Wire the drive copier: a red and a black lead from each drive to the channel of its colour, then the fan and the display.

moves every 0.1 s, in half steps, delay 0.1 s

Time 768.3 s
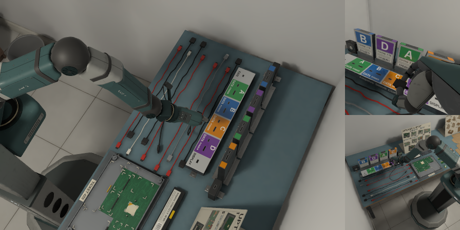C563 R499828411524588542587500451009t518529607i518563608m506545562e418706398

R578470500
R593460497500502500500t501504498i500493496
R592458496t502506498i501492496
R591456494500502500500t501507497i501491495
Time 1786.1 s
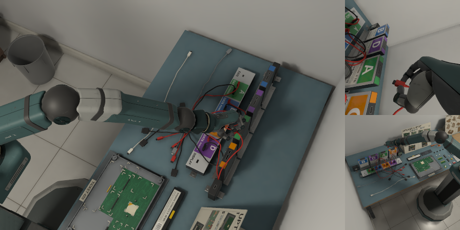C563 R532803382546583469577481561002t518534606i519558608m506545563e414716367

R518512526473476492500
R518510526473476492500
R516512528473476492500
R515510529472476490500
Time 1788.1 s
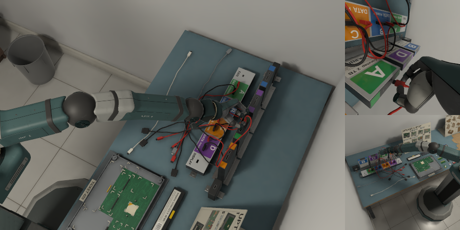C563 R542814397573554457543514589003t518533606i519558608m506545563e418739375

R501502502508506504500
hold
hold
hold
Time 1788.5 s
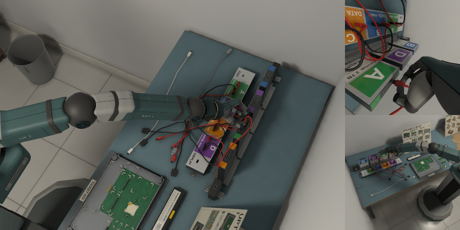C563 R543815397570557457545511589003t518533606i519558608m506545563e418740375

R505492507500500500500
R511486517500498500500
R517490532500496500500
R518496541500496500500
R513498544500494500500
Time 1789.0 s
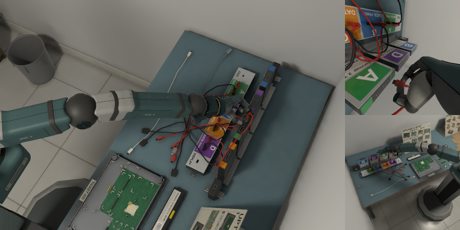C563 R545813402571557459543511590003t518533606i519558608m506545563e417748377

R507496542501494497500
R501498526e490554507
hold
hold
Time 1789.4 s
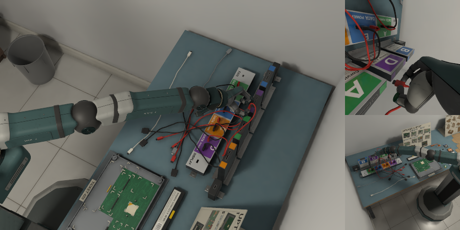C563 R547812408573556461541511591003t518533606i519558608m506545563e415760378

R500498500
hold
hold
hold
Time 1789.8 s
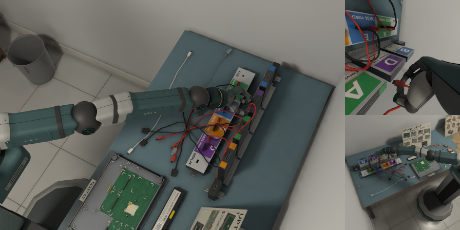C563 R547812408573556461541511591003t518533606i519558608m506545563e416759378

B499500500
B491500500
B478500500
B468500500
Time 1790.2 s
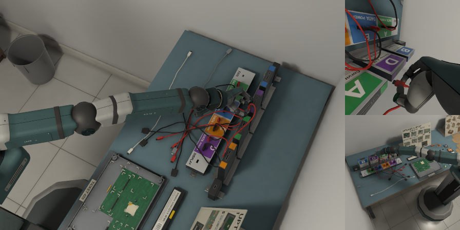C563 R545813405573556461540511591003t518533606i519558608m506545563e414759375

B470500501
B483500501
hold
R502506506498500501500
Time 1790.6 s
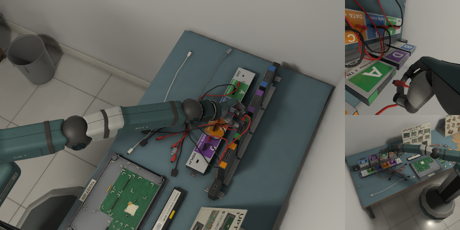C563 R541812398573556461540511591003t518533606i519558608m506545563e410759367

hold
R499496496
hold
hold
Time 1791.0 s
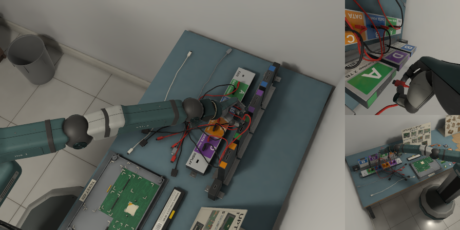C563 R541812398573556461540511591003t518533606i519558608m506545563e410759368

hold
hold
R499506496
R498514494e502496499
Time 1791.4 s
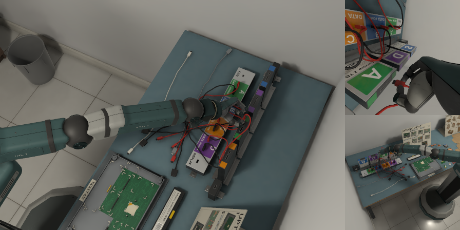C563 R541813398573556461540511591003t518533606i519558608m506545563e410760368

R498512494
hold
hold
hold
R500490500
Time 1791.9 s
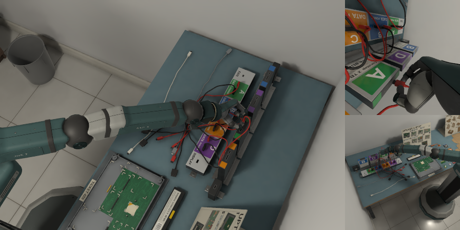C563 R541814397573556461541511591003t518533606i519558608m506545563e411759367

R500482500
R500484500
hold
hold
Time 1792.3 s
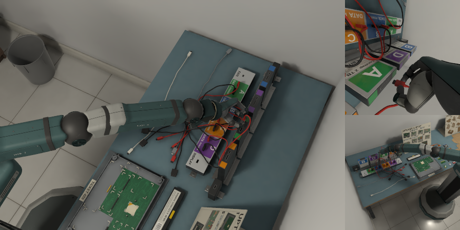C563 R541812397573556461541511591003t518533606i519558608m506545563e411754368

hold
hold
R500498500e500496500
Re503492501
Re503490501
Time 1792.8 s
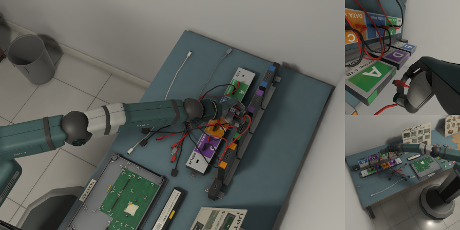C563 R541811397573556461541511591003t518533606i519558608m506545563e411753368

Re503490501
Re503490501
Re503490501
Re503490501
Re503490501
Re503490501
Re503490501
Re503490501
Re503490501
Re503490501
Re503490501
Re503490501
R500498500e503492501
Re503490501
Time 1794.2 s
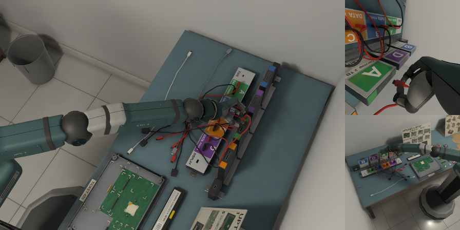C563 R541812397573556461541511591003t518533606i519558608m506545563e411753368

hold
R500498500e503496501
hold
R500498500
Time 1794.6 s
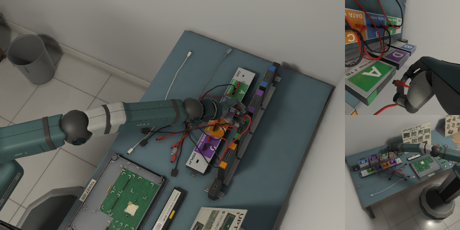C563 R541812397573556461541511591003t518533606i519558608m506545563e412752368

hold
R500504500
R501516502501502502500
R501522502
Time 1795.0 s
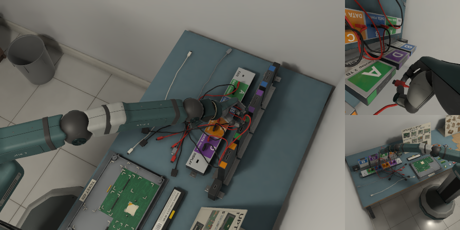C563 R541813397572557461541511591003t518533606i519558608m506545563e412755368

hold
hold
R500498500
hold
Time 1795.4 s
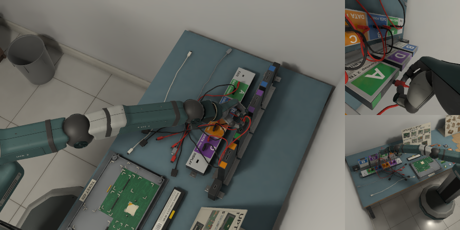C563 R541814397572557461541511591003t518533606i519558608m506545563e411758368

hold
R500484500
R500464500
R500444500i500495497
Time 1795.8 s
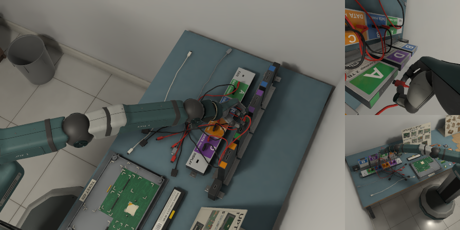C563 R542811397572557461541511591003t518533606i519558608m506545563e412753368

R501432502t500504499i500496498
R500418500501500502500
R497414499
R499442498
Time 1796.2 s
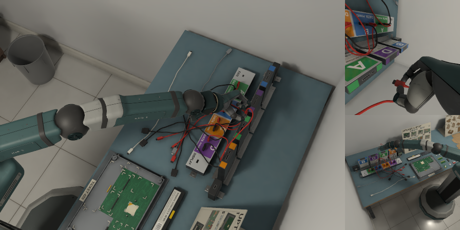C563 R542794397572557461541511591003t518533607i518558608m506545563e411739368

R499480498500500500500
Rt501505498i501495498
Rt501504498i501496498
hold
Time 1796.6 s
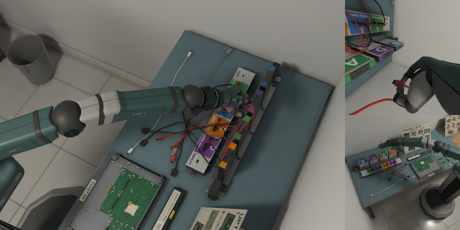C563 R541792397572557461541511591003t518533607i518558608m506545563e411737367

Rt500504498
R500510500e500510500
R500526500e500526500
R500542500e500542500
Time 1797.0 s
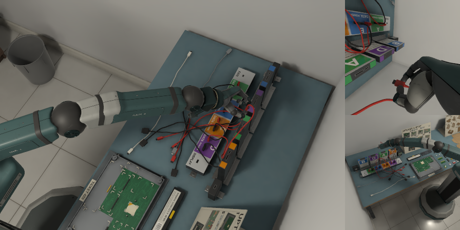C563 R541795397572557461541511591003t518533607i519558608m506545563e411740367

R500550500e500548500
R500554500e500552500
R500550500e500550500
R500542500e500544500
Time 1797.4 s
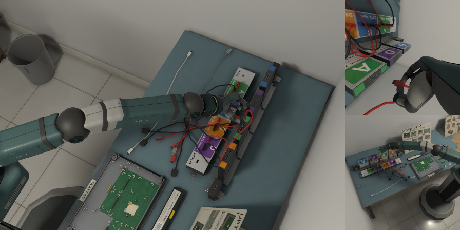C563 R541806397572557461541511591003t518533607i519558608m506545563e411750367

R500528500e500534500
hold
hold
hold
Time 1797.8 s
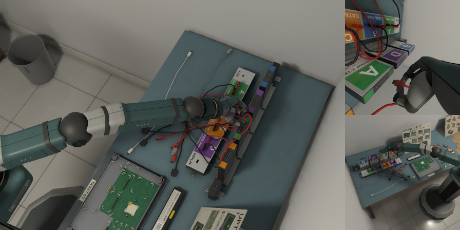C563 R542809397572557461541511591003t518533607i519558608m506545563e411754367

hold
hold
R502522503
R505538504502500499500
R504532502
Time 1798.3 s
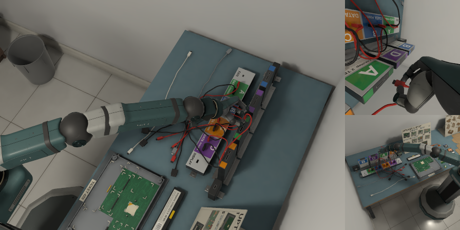C563 R542812397572558461541511591003t518533607i519558608m506545563e411759368

hold
hold
hold
R500502500
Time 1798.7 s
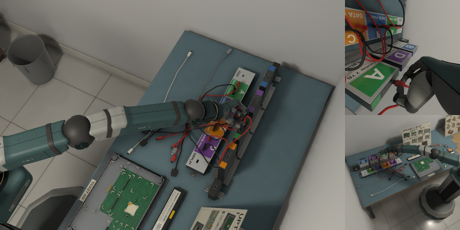C563 R542815397572557461541510591003t518533607i519558608m506545563e412760368

R500504500
hold
R500504500
R501502497
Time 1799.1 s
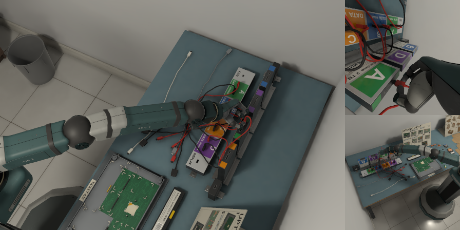C563 R542815397572557461541510591003t518533606i519558608m506545563e412761368

R499502496
hold
R501502497500500500500
hold
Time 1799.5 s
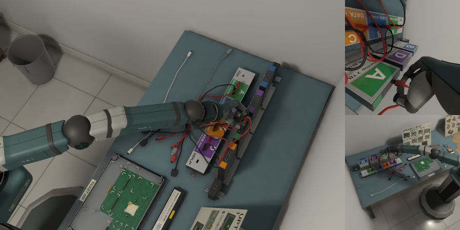C563 R542815397572557461542510590003t518533606i519558608m506545563e412760367

Rt501505498i501494497
Rt501506498
R501502502t501507497i501493496
Rt501508497i501492496m500500499
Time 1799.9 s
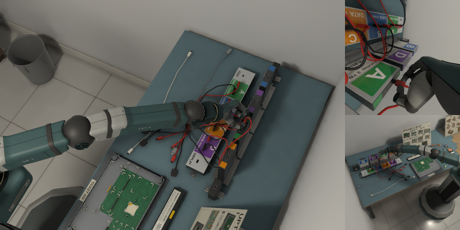C563 R542815397572557461542510590002t518534606i519558608m506545563e412761367

R501500502t501509496i502491495
R502500503
Rt501507497i501493496
R501502504t501505498i500495497
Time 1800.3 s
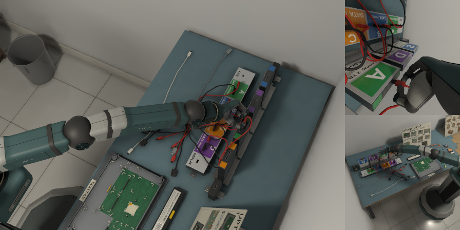C563 R543815397572557461541510590002t518534606i519558608m506545562e412762368

Ri500494497
Rt501507497
Ri501493497
Rt502509496i502492496
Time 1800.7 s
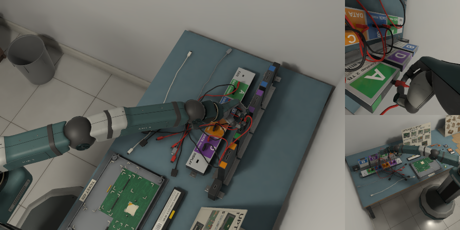C563 R542815397572557461541510591002t518534606i518558608m506545562e412762368

hold
Rt502510496i502491495
R500502500503502498500t502510495
R499502498508504494500i501490494
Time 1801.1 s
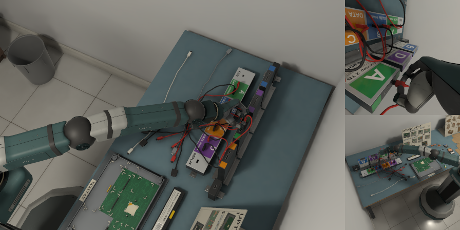C563 R543815398572557461541510591002t518534606i519558608m506545562e412761368

R501502497511506495500
R501502497511506495500
R499502498508504494500
R499504498508504494500
